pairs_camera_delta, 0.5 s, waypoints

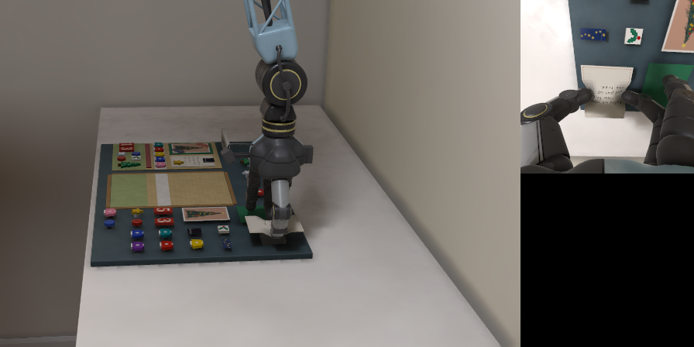R 26 93 1620, -4 93 35, -14 -35 92, 50, tips 0 -38 165, 30 100 174, 0 35 168, -30 100 174. Camera 1542, 3 -94 -34

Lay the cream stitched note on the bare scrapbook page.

position x=+0 y=-1 z=+0 grip=-3 thumb thumb_x=+0 thumb_y=+1 thumb_z=-2 index index_x=+0 index_y=+0 index_z=-1 middle middle_x=+0 middle_y=-2 middle_z=-2 ring ring_x=+0 ring_y=+0 ring_z=-1
